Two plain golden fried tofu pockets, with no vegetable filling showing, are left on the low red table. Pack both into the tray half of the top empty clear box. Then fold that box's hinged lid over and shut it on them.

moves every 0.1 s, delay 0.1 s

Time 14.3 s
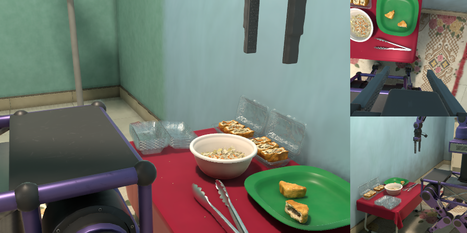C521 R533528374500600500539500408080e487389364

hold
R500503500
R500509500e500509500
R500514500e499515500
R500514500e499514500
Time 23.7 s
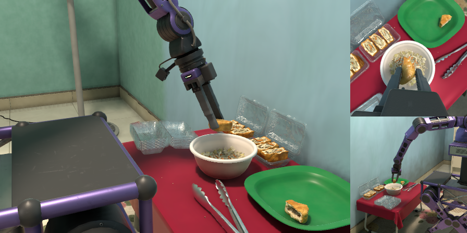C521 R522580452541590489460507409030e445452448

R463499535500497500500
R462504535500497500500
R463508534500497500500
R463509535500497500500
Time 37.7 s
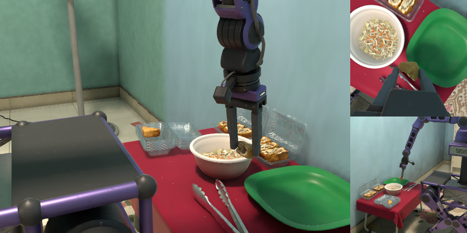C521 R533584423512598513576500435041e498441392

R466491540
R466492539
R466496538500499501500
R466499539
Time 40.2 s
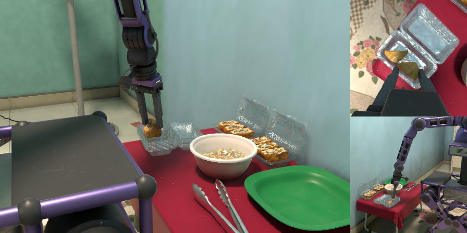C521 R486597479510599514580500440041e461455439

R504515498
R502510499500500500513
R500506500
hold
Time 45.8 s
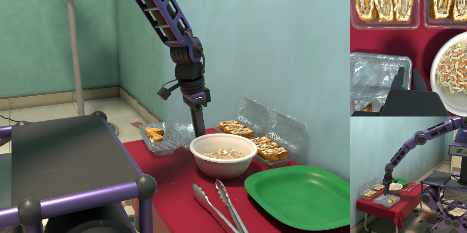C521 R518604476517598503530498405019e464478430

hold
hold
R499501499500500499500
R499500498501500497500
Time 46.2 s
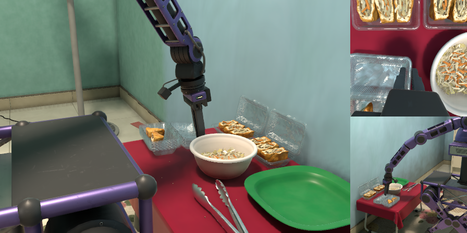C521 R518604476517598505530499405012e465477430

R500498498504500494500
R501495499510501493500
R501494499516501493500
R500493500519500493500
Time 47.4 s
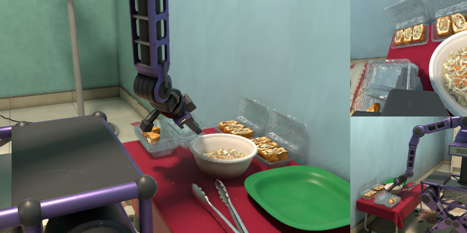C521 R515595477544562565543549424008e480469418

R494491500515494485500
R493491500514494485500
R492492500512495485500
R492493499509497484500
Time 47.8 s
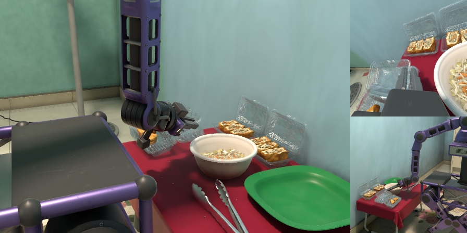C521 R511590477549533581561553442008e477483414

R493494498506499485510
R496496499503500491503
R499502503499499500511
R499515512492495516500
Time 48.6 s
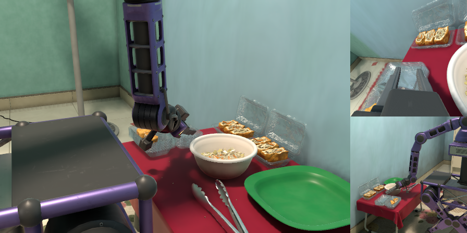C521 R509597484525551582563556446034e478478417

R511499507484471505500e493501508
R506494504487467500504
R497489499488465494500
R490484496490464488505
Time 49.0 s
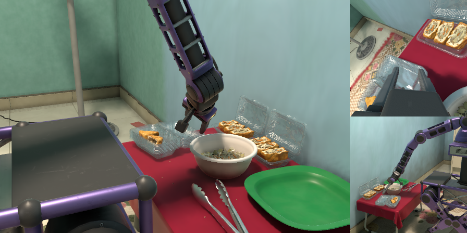C521 R513596486487570570581548466042e475479420

R486487493494466483500
R485493491496469480504
R486499493494475478500
R488502499492482479507
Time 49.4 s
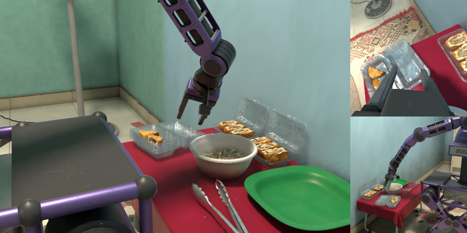C521 R508591483478581554597522507051e470469429

R486502508494489484500
R484499513495494490506
R481495514494499494500
R480492512494502496500
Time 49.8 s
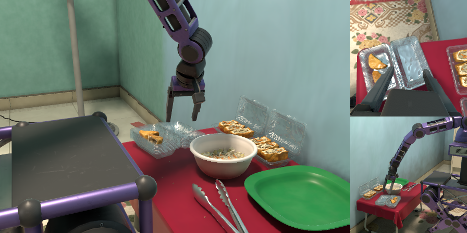C521 R501591487489589543598502521063e460462438

R480488507493505497500
R481487502492506498500
R482489500493505499500
R485494497496504500500
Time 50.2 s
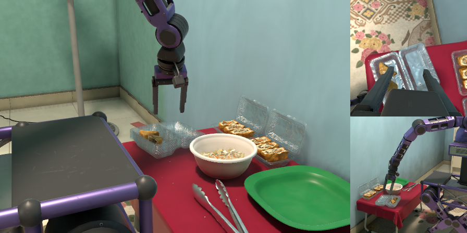C521 R493586489495594534599500514063e450453445

R492497498498502500500
hold
hold
hold
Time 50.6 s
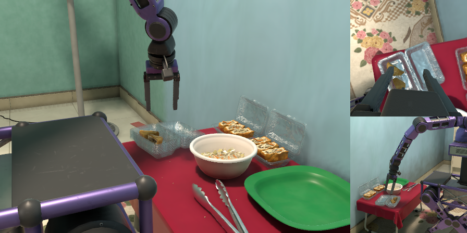C521 R490585489497595532599500512063e448451446

hold
hold
hold
hold
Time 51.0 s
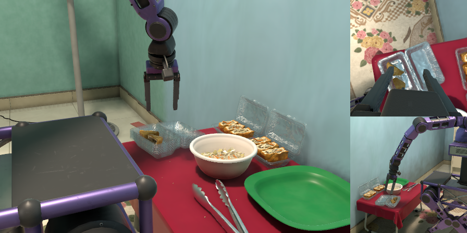C521 R490585488496595532599500512063e448451446

hold
hold
hold
R501501496500504500500
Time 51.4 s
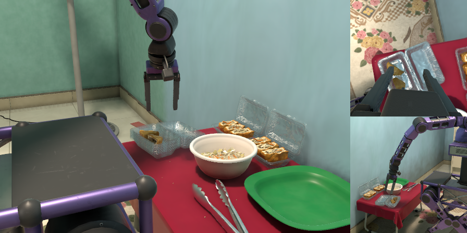C521 R490585488496595532599500512063e448451446

R502503491499509501491
R504505484498515501500
R505507478497520501491
R505508474497524502500
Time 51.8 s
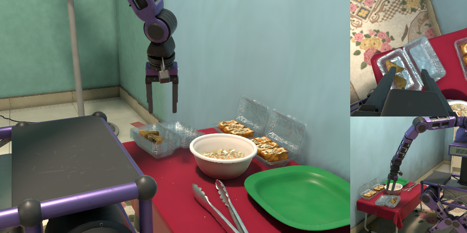C521 R491587483501595530600501495048e448450446

R505508472496526502492
R506509471496527502500
R506509471496526502491e502502499
R506509471496526502500
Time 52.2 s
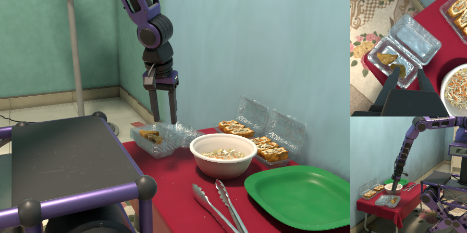C521 R494590471508597523590502456031e450450446

R505509472496526501493
R505510473497524501500
R503512476497521501500
R503517483498516501500
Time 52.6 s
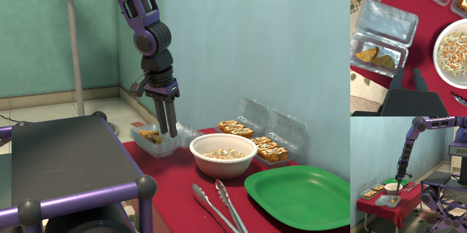C521 R496594459513598514568501427022e453451444

R501521492499510501500e504520496
R498522498e498522498
R497519503500501500497
R495512506500502500500
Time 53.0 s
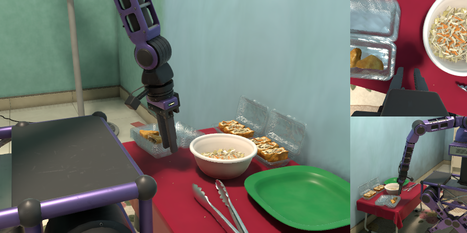C521 R496603456514599510558500418022e454460442

R493505507500503500500
R492502506500505500500
R491501505500507500500
R491500505500508500500
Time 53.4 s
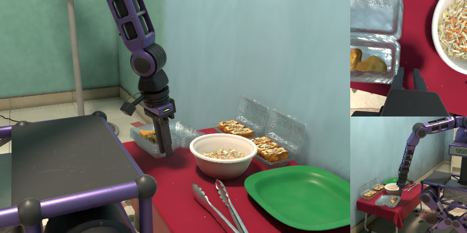C521 R493606459514599509552500415019e450462444

R490499506500508500500
R490500506500508500500
R490500506500508500500
R491500505500508500500
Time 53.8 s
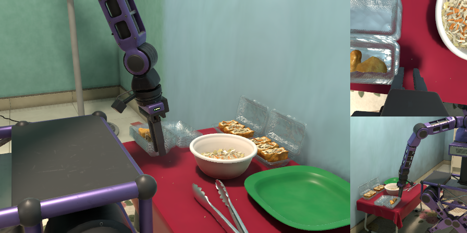C521 R489606461515599507541500409019e444462446

R492500505500507500500
R494500504500505500500
R496500502500504500500
hold
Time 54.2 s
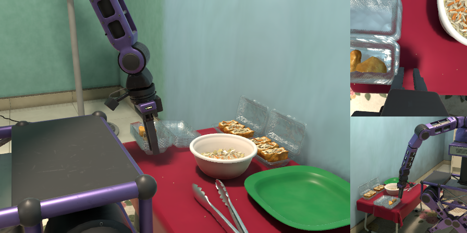C521 R486606463516599505533500406019e439463448

hold
hold
hold
hold
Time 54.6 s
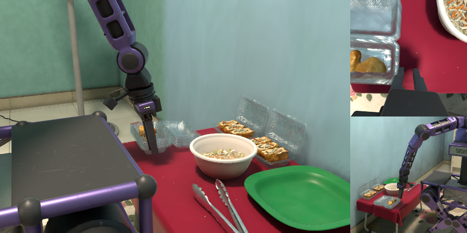C521 R485606463516599505532500405019e439463448

hold
hold
hold
hold
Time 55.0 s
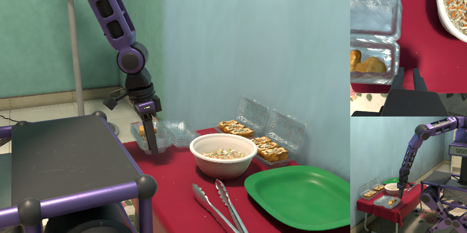C521 R485606463516599505532500405019e439463448

hold
hold
R501497499
R503493497
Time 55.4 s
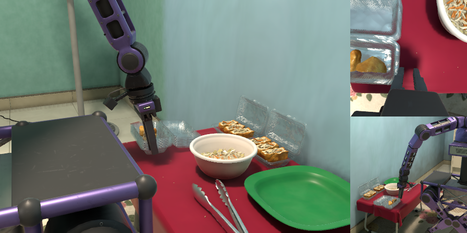C521 R485606462516599505532500405019e439463448

R508486498
R513481502
R521481511500499500500
R527484518
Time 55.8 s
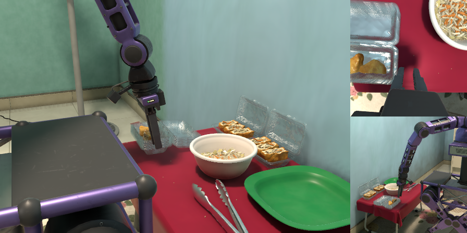C521 R490599463516599505532500405019e440458449

R524491517500499499500
R518498514500499499500
R515501512
R515501511500499500500e495518497
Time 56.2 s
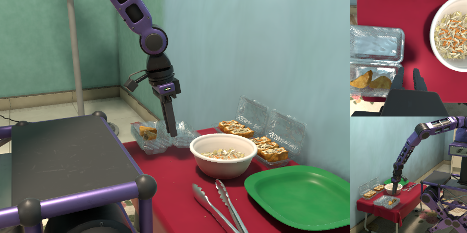C521 R499596470516598505533499406019e439463448

R515501507499500500500e478535497
R509500509500499500500e474537497
R503499509e485519497
R501499504501499499500e498504500
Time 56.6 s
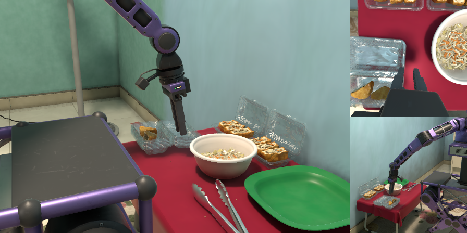C521 R504596474516599505534499406019e432476447

Re501499501
hold
hold
hold
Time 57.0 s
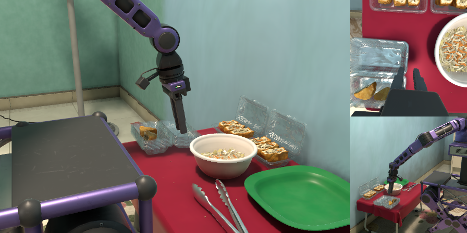C521 R504596474517598505535499406019e431475447

hold
hold
R501501500e499505499
Re499506499
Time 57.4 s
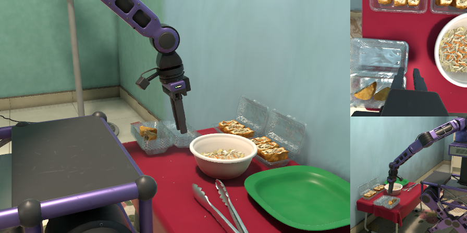C521 R504596474517598505535499406019e431476447

hold
hold
hold
hold
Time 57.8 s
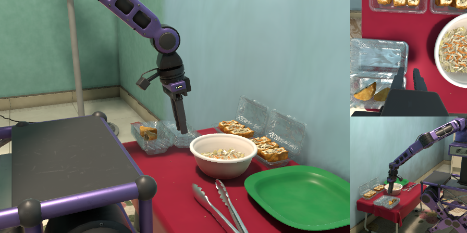C521 R504596474517598505535499406019e431476446

hold
hold
hold
R501500500500500500488
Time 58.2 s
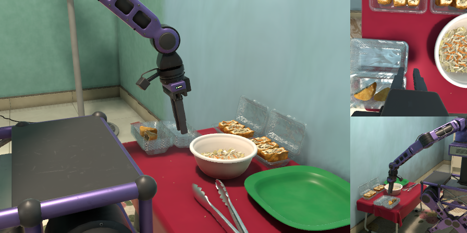C521 R504596474517598505535499406019e431476446

R502501501501500500500e505497500
R502501501e506497500
Re502498500
hold
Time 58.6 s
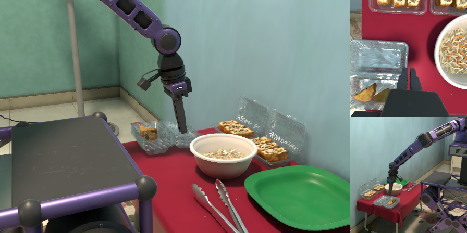C521 R505596475517598506535500406005e433476446

hold
hold
hold
hold
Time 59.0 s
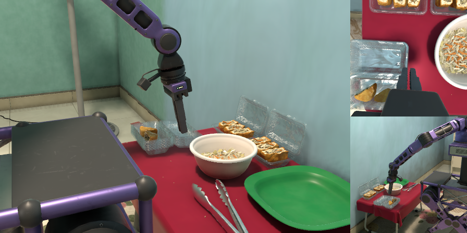C521 R505596475517598506535500406005e432475446

hold
hold
hold
R500500501
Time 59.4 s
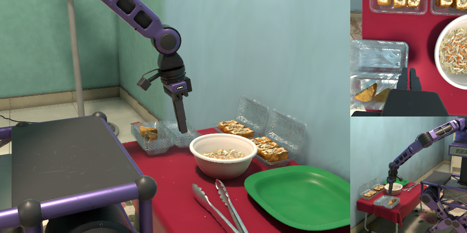C521 R505596475517598506535500406005e432476446

R500501502501499500500
R501501505502498499500
R503501510504498499500
R504502514507497498500
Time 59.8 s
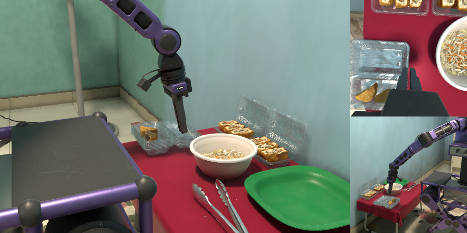C521 R505597476517598509537502407005e433476446

R506502516508496497500
R509500518509496496500
R511499519510496494500e511496498
R515497518509496492500e512494497
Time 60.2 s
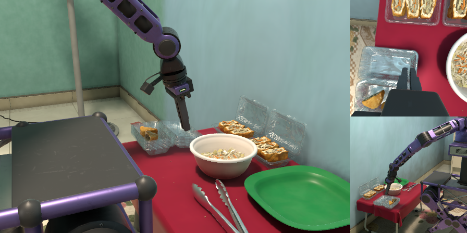C521 R508597484521595522542512410005e437475445

R518495517508498491500e514495497
R521494514507499490500e514494496
R523494509505501489500e515496496
R523494503503502489500e515496496
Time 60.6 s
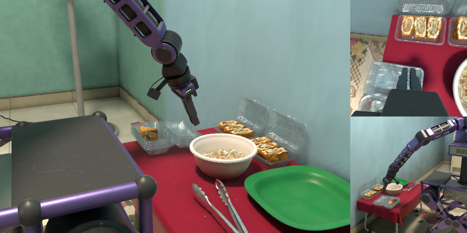C521 R516595491533588534547515413005e444472444

R523494497500504490500e515495495
R521496492497505492500e515495494
R516498488494506495500e515495494
R511500484492506498500e514494494
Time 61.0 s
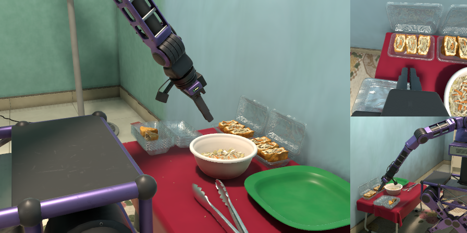C521 R526593489547583530542508410005e451470442

R506500484491506501500e514494494
R500502483491505504500e514494494
R493504485491504507500e515494493
R488504488492503509500e513495494
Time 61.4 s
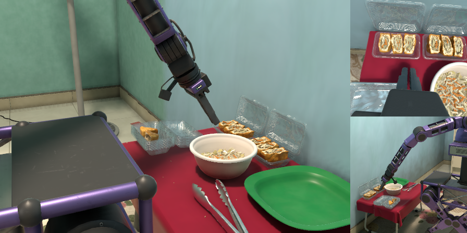C521 R528593483548586517535498406005e455468440

R484503492493502511500e511494494
R482502495495501513500e511495494
R481502498497499513500e510495494
R482500501498498511500e509496495
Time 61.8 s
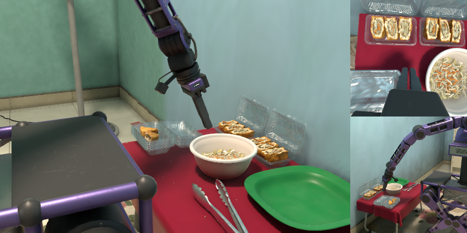C521 R521595479532595505533494406005e461465437

R484499502499498510500e507497496
R487499503500499508500
R491499503500499506500
R494499502
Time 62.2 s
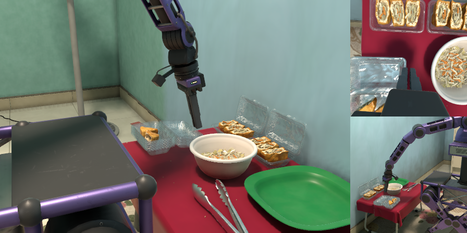C521 R514595479519598505535498407005e464464435

hold
R499500500500500501500
hold
hold
